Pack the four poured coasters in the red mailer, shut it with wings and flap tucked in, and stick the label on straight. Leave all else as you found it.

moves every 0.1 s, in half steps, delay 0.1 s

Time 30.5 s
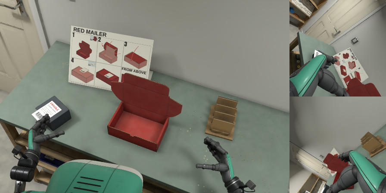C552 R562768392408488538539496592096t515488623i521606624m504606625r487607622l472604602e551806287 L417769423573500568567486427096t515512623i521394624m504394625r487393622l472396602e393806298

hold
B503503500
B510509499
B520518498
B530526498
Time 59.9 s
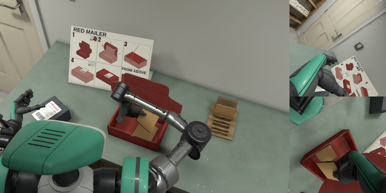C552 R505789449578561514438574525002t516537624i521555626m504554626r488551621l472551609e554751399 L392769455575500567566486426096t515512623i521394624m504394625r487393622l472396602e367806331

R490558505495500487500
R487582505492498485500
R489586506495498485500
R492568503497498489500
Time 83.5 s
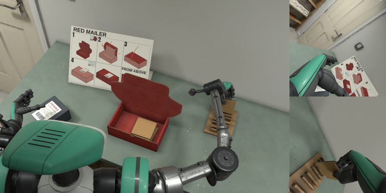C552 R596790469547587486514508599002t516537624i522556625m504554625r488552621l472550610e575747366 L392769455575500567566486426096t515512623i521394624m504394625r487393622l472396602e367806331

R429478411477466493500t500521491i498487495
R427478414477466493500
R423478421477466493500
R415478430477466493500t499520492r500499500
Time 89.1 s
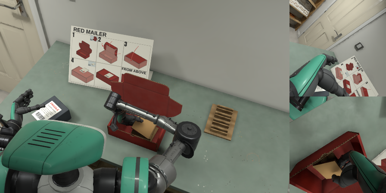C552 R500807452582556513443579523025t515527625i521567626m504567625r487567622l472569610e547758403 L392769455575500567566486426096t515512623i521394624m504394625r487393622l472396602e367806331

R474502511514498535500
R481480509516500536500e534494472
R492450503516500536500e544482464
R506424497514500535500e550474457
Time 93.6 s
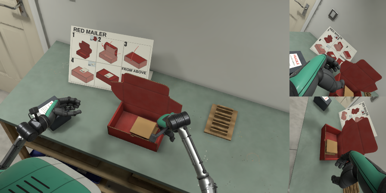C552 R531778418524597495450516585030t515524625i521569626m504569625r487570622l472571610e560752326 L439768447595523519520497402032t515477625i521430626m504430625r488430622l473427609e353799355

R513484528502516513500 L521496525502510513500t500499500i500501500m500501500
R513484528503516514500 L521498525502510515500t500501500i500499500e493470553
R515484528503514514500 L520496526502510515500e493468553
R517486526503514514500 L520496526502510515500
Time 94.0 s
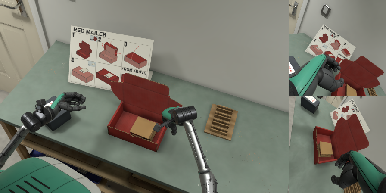C552 R533775424514599494458511590030t515524625i521569626m504569625r487570622l472571610e558752329 L443768452594531513514499401029t515475624i521431625m504431625r488430622l473428609e352795363

R517488526502516513500 L521498525501510514500
R515488528502516513500 L522496526502512513500
R517488526503516514500 L522496526503512514500
R517488526503514514500 L521496525502510515500
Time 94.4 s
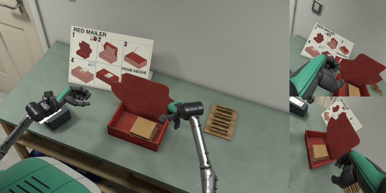C552 R536773430504600494468507594030t515524625i521569626m504569625r487570622l472571610e557751332 L447768457591540505505501400030t515476624i521431625m504431625r488430622l473428609e352789373

R517488526502514513500 L522496523502510515500
R517488526502516513500e492488515 L521496525503510514500
R517488526503516514500 L522496526503510514500
R518488525503516514500 L522496526501510514500
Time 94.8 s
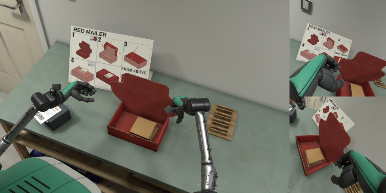C552 R540770436493600496478503597030t515524625i521569626m504569625r487570622l472571610e555750336 L452768462587550499497503400030t515476624i521431625m504431625r488430622l473428609e357785382

R517490526502516513500 L524496524501510514500
R517490526502514513500 L522496523503510514500
R515490525503514514500 L521496525503510514500
R514490523503516514500 L522496526502510515500
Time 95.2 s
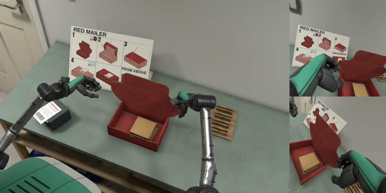C552 R543768441483598498488500599030t515524625i521569626m504569625r487570622l472571610e552748339 L457767467581559493489504401030t515476624i521431625m504431625r488430622l473428609e363781389

R515490522501516514500 L522496526502510515500
R512492522501516514500 L524496524502512513500
R508494518503516514500 L521496525502510513500
R505498515503516514500 L521496525503510514500
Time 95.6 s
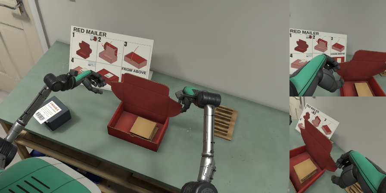C552 R545766447471596503502498600030t515524625i521569626m504569625r487570622l472571610e550747342 L462767473572568486479503402030t515476624i521431625m504431625r488430622l473428609e373775398

R505500513502514513500 L521494525503510514500
R503500511502514513500 L522496523502510515500
R501500511502516513500 L522496523502510513500
R500500508502516513500 L522496523502508513500
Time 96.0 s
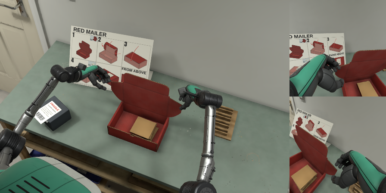C552 R545766450462592508513497599030t515524625i521569626m504569625r487570622l472571610e549748343 L467767478564575482471502404030t515476624i521431625m504431625r488430622l473428609e381769403

R500500508503516514500 L521498522502508513500
R500502508502516515500 L518496519503508511500
R499504513502520518500 L513498515503506508500
R498504514502524521500 L509498511502504507500
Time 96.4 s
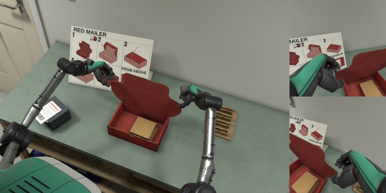C552 R545766452455588513524498597030t515524625i521569626m504569625r487570622l472571610e549750342 L470767482557580480465501406030t515476624i521431625m504431625r488430622l473428609e388764405

R498502511504520520500 L506498508500504506500
R499502507502514513500 L507496507502504504500
R499500504502508507500
L501498501
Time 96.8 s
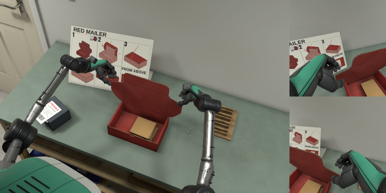C552 R545767455447582521537500593030t515524625i521569626m504569625r487570622l472571610e550752341 L472767484553582478462500407030t515476624i521431625m504431625r488430622l473428609e392760407

hold
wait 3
R500500497
hold
hold
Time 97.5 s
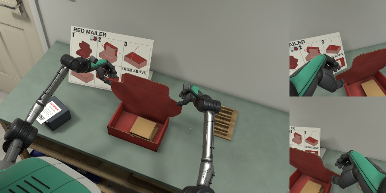C552 R544767454446582522537500593030t515524625i521569626m504569625r487570622l472571610e550753341 L472767484553582479463500407030t515476624i521431625m504431625r488430622l473428609e392760407

hold
R496512502501500499500t500502500i500498500r500496500l500497500 L509510505500498500500t500496500i500504500m500504500r500504500l500504500
R490528505501502499500t501508498i500495499m500498499 L517522511t500491498i500505499m500503499
R486544509t500503500i500497500m500497500r500498500e500516494 L524538509500498500500t500499500i500502500m500502500r500502500l500502500
R483550509t500504499i500497499m500499499r500499500 L524546506503498500500t500496499i500503499m500502499r500501500l500501500
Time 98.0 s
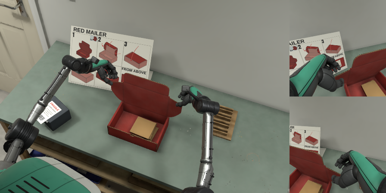C552 R543771455447582522538499593024t515529624i521566625m504568625r487567622l472569610e550755340 L474770485554582479463500407021t515470623i521435625m504434625r488433622l473431609e395761407

R486544506t500510498i500495499m500497500 L518544501t501487496i500508498m500504499l500501500
R489530503t500501500i500499500m500499500 L513532498t500500501i500501500m499500500
R493516502501502499500t500505499i500497500m500498500 L506516497t501493499i500504500m500502500
Rt500494502i500503501 Lt499508503i500495502m500499501
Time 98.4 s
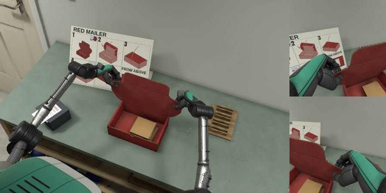C552 R540779456447582522538499592016t515534623i521563625m504566625r487566622l472568610e549758340 L478778485554582480464501407014t516466623i521438624m504435624r488434622l473432609e396764406

R500500500500500500500 Li500497501
hold
L500500500m500499500
Rt500504500i500496500m500498501r500497500l500496500 Lt500496500i500504500m500502500r500503500l500502500
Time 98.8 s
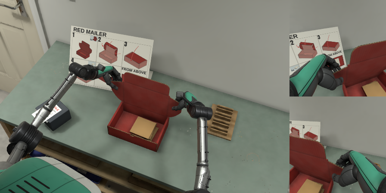C552 R540780457447582523538499592021t515529625i521565626m504565625r487566622l472568610e549758340 L478778485554582480464501407021t515471625i521435626m504435625r488434622l473432609e396764406

Rt500506500i500494500m500496501r500495500l500494500 Lt500493500i500506500m500505500r500505500l500505500
Rt500506500i500494500m500496501r500495500l500494499 Li500506500r500505500
Rt500506500i500494500m500494500r500495500l500494499 Lt500494500i500506500m500505500r500505500l500505500
Rt500505500i500494500m500494500r500495500l500494500 Lt500494500i500506500m500505500r500505500l500505500
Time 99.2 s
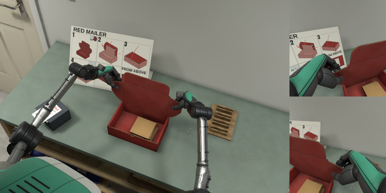C552 R540779457447582523538499592012t515534625i521560626m504562626r487562622l472563609e549758340 L478778485554582480464501407011t515466625i521440626m504439625r488438622l473436609e396764406

Rt500505500m500494500r500495500 Lt500494500i500506500m500505500r500505500l500505500
Rt500506499i500499499m500494499r500495500l500495500 Lt500500499i500506499m500505500r500505500l500505500
Rt500504499i500499499m500496499r500494500l500495500 Lm500505500r500505500l500505500
Rt501512496i500492497m500497498r500493500l500495500 Lt500495499m500500499r500507500l500506500
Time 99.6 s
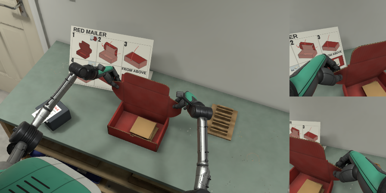C552 R540779457447582523538499592001t515540625i521556626m504555626r487555622l472555609e549758340 L478778485554582480464501407001t515463625i521447626m504446625r488445622l473443609e396764406

Rt503526488i499484494m500493496r501496498 Lt502479493i499508497m500502498r500506500l500506500
Rt505538478i499478490m501490494r501494497 Lt504465484i498515493m501506496r501504498
Rt505538478r501494497 Lt506458476i498521489m501509495r501508496
R500498497500502500500t505536478i499477489m501490495r501495498l501499500 L499500499500496500500t506460477i500522489l500501500
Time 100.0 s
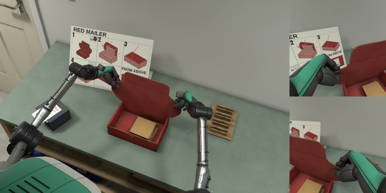C552 R540780457447582523538499592000t516542624i520555625m504554625r487552622l472552609e549758340 L478778485554582480464501407000t515460625i519448626m504447624r487448623l472449609e396764406

R498498493500512500500 L495500493500486500500t506461478m500508496r501506497
R495498487501524501500 L494500486500476500500r502507497
R491498483501530501500 L495500482500472497500e467520492
R491498483501532501500 L496500480501470496500
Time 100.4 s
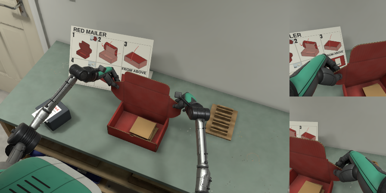C552 R540780455450581529549498587000t516543624i522554626m505554625r488552622l473551609e552760335 L477778484556582487476501403000t516459624i521448626m504447624r487449622l472450609e391768404

R489500485503532503500 L498500482501470496500
R489500485503530503500 L498502482498470496500
R488502486502530504500 L499502483497470494500
R487502488502530504500 L501502482500470494500
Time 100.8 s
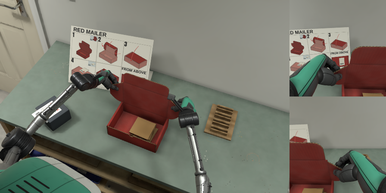C552 R538780453457580542567497574000t516542624i522554625m505554625r488553622l473551609e554762331 L477778481560580500497502400000t515459624i521448626m504447624r487448622l472450609e387772402

R487504488503530506500 L501504482500470494500
R487504488503530508500 L501504482498470493500
R487506488503530508500 L503504481497470492500
R487506491505532507500 L505504483497470492500
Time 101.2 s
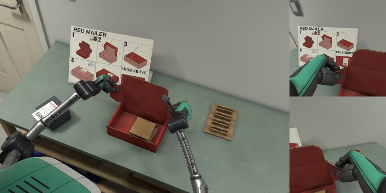C552 R536780450464578551580498560000t516542624i522554625m505554625r488553622l473551609e554764330 L476779478561578512516502401000t515459624i521448626m504448624r487449622l472450609e387775401

R485506492505532507500e493508507 L505504483498470490500
R485506492505530510500m500491496r501494497 L506506484498470490500
R485508492505530510500 L506506484498470490500t504461478e515510495
R484508494505530510500 L508506485498472490500
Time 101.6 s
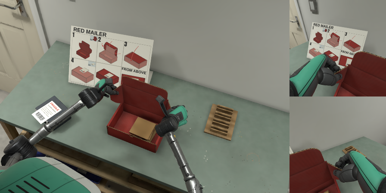C552 R534780449473574561591500540000t516542624i522553625m505554625r488553621l473551609e553766331 L476779475562574525538500407000t516459624i521448626m504448624r488450622l472450609e389779399

R484508494506530508500 L509506484499472489500
R484510494508528510500t504537479m500492496r500496498 L509506484498472487500
R484510496506528511500 L511506485498472487500
R484510496506528511500 L511506485498472487500
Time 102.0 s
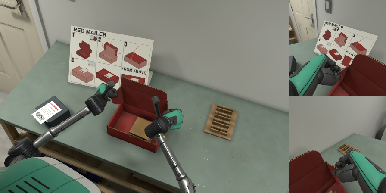C552 R531781447484569571598504518000t516541624i522553625m504553625r488552621l473551609e549770335 L477780472560569539558495419000t515460624i521448626m504448623r488450621l472450609e394782397

R483510498508530510500 L512506487499472486500
R483512498509528511500 L512506487499472486500
R484512499509524514500 L514506488496476483500
R484512499509520517500 L514506488496480480500
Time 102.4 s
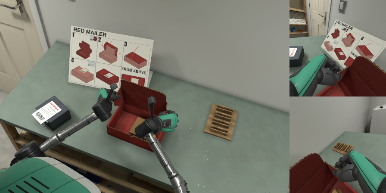C552 R529781446494564576600509500000t516541624i522553625m503553625r487552620l473551609e545772338 L478781470557565550572490431000t515460625i521448626m504448623r488450621l472450609e399783395

R483512501511518518500 L515506489496482478500
R483514501514516518500e485514505 L515508487497484476500
R483520495520510510500e497520489 L511514483509492478500e491522483
R482528487527502497500e507528469 L504522474520500481500e465532479
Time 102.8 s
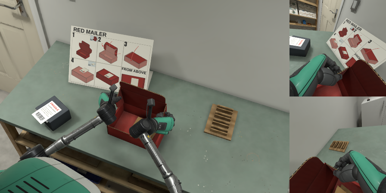C552 R528782445500558582597520486000t515541624i522553625m503555625r487554621l473551609e541775339 L479782469556558558580480443000t515460624i521447626m504446624r487448622l472450609e403786393

R484532482529496492500 L502526472527506482500t503461478r501508496
R484534482529494492500e502542456 L500528473527506482500
R487536485531494493500e492550455 L500530476527506482500
R489538485531496493500e486552452 L500532476527506482500
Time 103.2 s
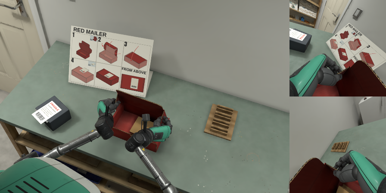C552 R526786441505540592598517487000t515541624i522554625m503555625r487554621l473551609e543782332 L477785464560541569579483441000t515460624i521447626m504446624r487448622l472450609e395792388

R491540486529496492500e484550453 L499532480529506483500e466534461
R492538488527494492500e482544457 L499532483525508485500e475536456
R495528493517494496500e489528471 L502522489515506489500e486524468
R497516500507496501500
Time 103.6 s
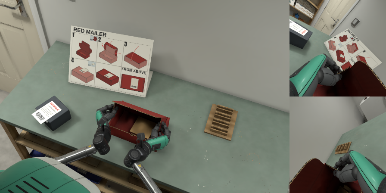C552 R524791437507519598599511491000t515541624i522553625m503555625r487555621l473551609e540791323 L475791461563520575578489438000t514460624i521447626m504446624r487447622l472450609e389799381

hold
L506502500498506496500
hold
hold
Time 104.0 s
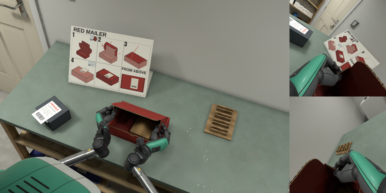C552 R524792437507515599599510491000t515541624i522553625m503555625r487555621l473551609e539793322 L475791460563516576577490437000t514460624i521447626m504446624r487447622l472450609e388800379

Rt504529485i498483492m501492496r501495498
Rt501510496i499494498m500497499r500498499
Rt500499500i500501500m500501500r500501500e494508495
Rt500499500m500502500r500502500l500502500 Lt504462479
Rt500499500i500502500m500503500r500503500l500503500
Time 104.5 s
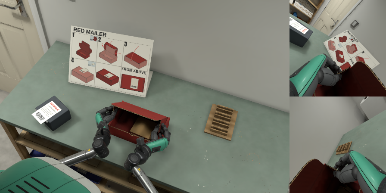C552 R524792437507515599599511491000t515539624i521554625m503555625r487555621l473551609e538793321 L475791460563516576577490437000t514460624i521447626m504446624r487447622l472450609e388800379

Rt500498500i500502500m500503500r500503500l500504500
Rt500494500i500505500m500506500r500506500l500505500
Rt500489500i500511499m500512500r500506500l500513500
Rt500485500i500518498m501514499r500511500l499517500
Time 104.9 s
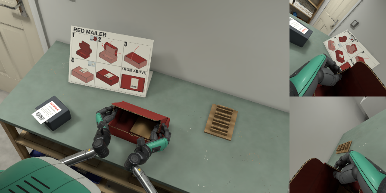C552 R524792437506515599599512493008t515537624i522558626m503560625r487560621l473555609e538794321 L475791460564516576577490437000t514460624i521447626m504446624r487447622l472450609e388800379

Rt500483500i499522498m501517500r500517500l500520500
Rt500482500i499518500m500516500r501520500l499517500
Rt500482500i500514501m500516501r501519500l500519499
Rt500483500i500512501m500514500r500517500l500517498
